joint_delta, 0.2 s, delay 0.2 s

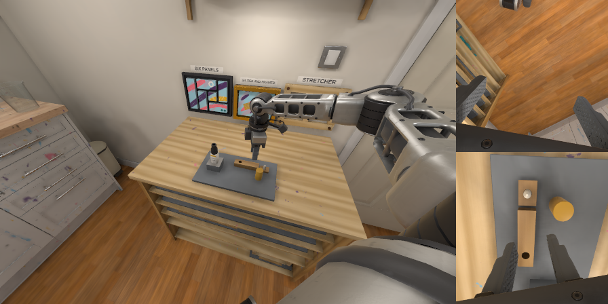R joints 86 57 -98 85 -91 78 146, 487 -346 107, 1 0 -100, -88 47 0, 38. L joints -15 112 33 133 -63 87 -129, 292 279 292, 0 0 -100, 0 100 0, 110. Torso joints 437. Base. Head -27 41. Camera 115 -38 518, 68 -34 -65, -45 -89 0

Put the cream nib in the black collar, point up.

R468572491524485463450500 B500500500
